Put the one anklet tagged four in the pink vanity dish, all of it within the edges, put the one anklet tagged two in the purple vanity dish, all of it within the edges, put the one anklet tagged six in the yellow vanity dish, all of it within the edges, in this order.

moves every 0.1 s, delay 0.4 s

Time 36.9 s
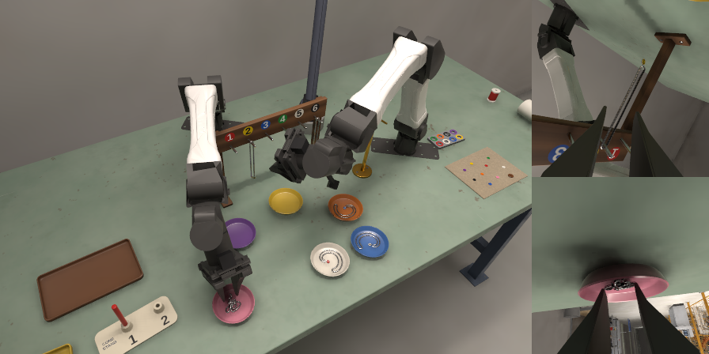C547 R480694344530575441587503548028 L503663414419533548460528413028

hold
hold
R501496499500500501500 L492503502502501503500
R500485500500501501507 L484506504503501505500
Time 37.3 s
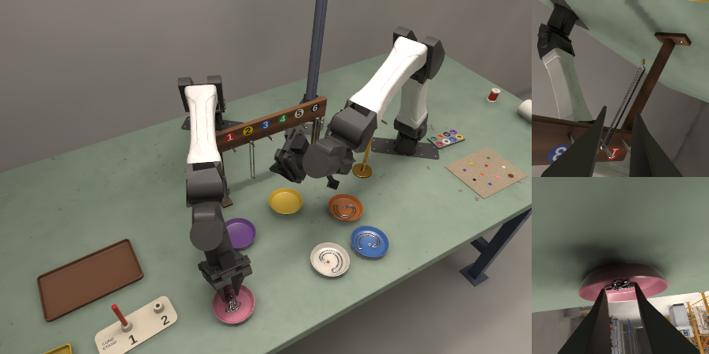C547 R480694344530575441587503548028 L503663414419533548460528413028

R492473508501505501500 L477509507504502507500
R483464517502511501509 L474512511505503508500
R473458529501515500500 L475513513506503508500
R461460538500519500509 L478512513505502506500
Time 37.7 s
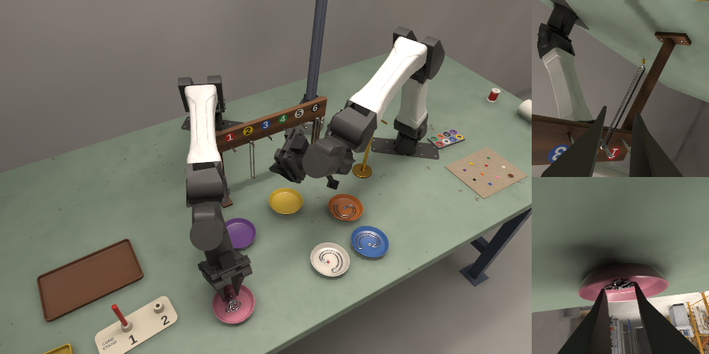C547 R480693344530575441588503548028 L501663414418531548459527413028

R453468542500521500500 L484508511504502504500
R452476541500521500509 L489506510503502503472
R453483542501520500500
R453486546502521500509
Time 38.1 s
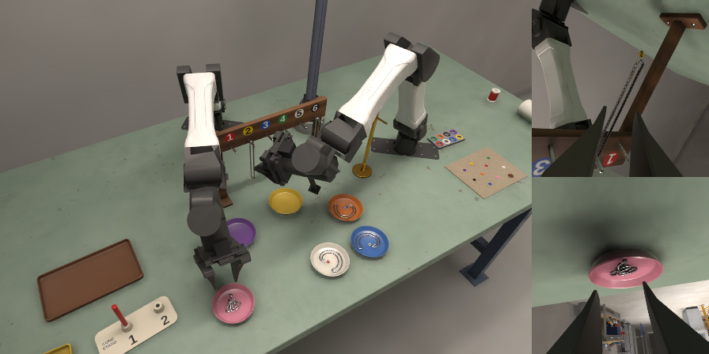C547 R474684352521578441593502536052 L491665417416519550455526415028

R454487546501521499500
R456487545501520499505 L500508505
R463489538500517499500
R471491529500513500500
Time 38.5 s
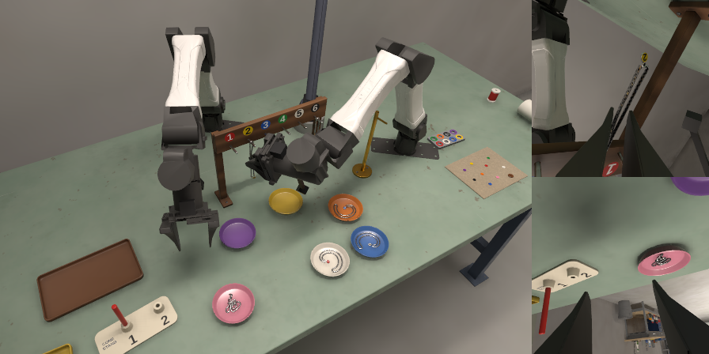C547 R456676368505579439599502510070 L487664419415515551453525415001

R483494519501508500500
R491496510
hold
hold
